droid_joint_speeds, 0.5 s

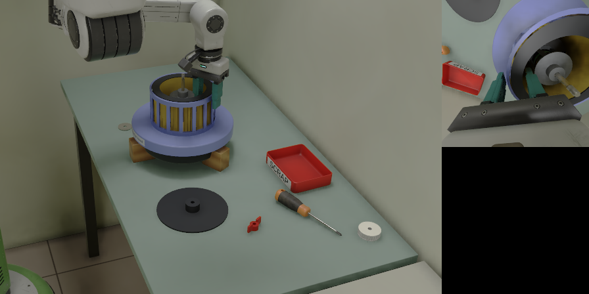R joints -131 75 100 91 -75 -81 -37, 393 470 179, 0 0 -100, -97 26 0, 43. Torso joints 512. Base. Camera 760 -981 998, -18 82 -54, 97 24 3

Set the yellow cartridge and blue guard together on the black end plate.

[0.00, 0.00, 0.00, 0.00, 0.00, 0.00, 0.00, 0.79, 0.000, 0.000, 0.000, 0.000]
